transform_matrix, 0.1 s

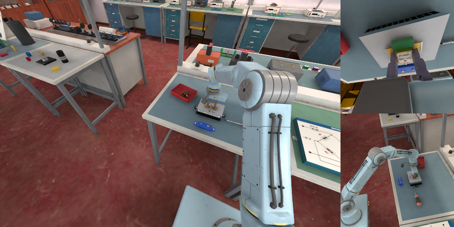R 611 243 65, -1 -3 -100, -1 -100 3, 28. Camera 11 218 599, 60 28 -75, 42 -91 0
matrix: 1.000 -0.005 -0.006 0.611 -0.006 -1.000 -0.027 0.243 -0.006 0.027 -1.000 0.065; gripper: 0.028

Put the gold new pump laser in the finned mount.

matrix: 1.000 -0.006 0.003 0.612 -0.006 -1.000 0.008 0.242 0.003 -0.008 -1.000 0.064; gripper: 0.022
